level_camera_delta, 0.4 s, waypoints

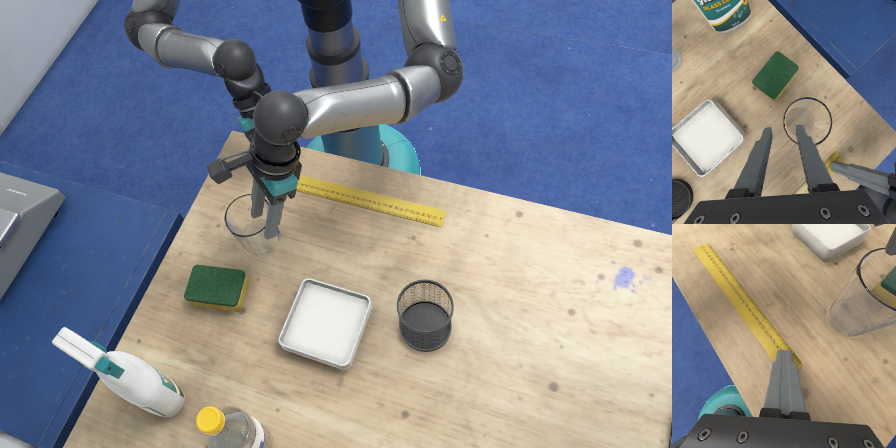R -206 920 602, 27 84 -48, -88 1 -47, 0. L -226 823 457, -32 94 -14, -52 -5 85, 34. Camera 938, -12 87 47, 99 13 0

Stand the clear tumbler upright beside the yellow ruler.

R500504500501500500501 L487539495500500500500
